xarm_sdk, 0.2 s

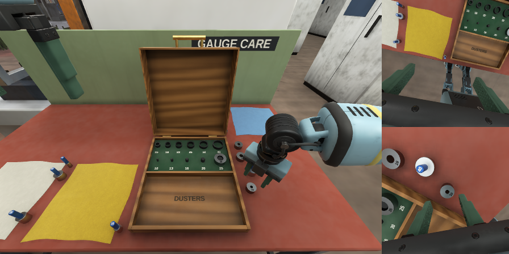R 417 -214 80, 1 0 -100, -71 -71 0, 50. L 364 231 424, 0 0 -100, 0 -100 0, 110. Base. Head 0 41. Camera 174 0 518, 75 0 -66, 0 -100 0
right.set_servo_cartesian([417.0, -214.5, 79.6, -179.8, -0.2, -45.1])
right.set_gripper_position(387)
left.set_servo_cartesian([364.5, 230.9, 423.8, 180.0, 0.0, 0.1])
left.set_gripper_position(850)
base.move(0.0, 0.0, 0.0)
head.move(0.1, 41.3)

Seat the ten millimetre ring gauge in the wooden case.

right.set_servo_cartesian([413.1, -217.5, 44.6, -180.0, -0.1, -45.1])
left.set_servo_cartesian([365.1, 231.4, 423.6, 180.0, 0.0, 0.1])
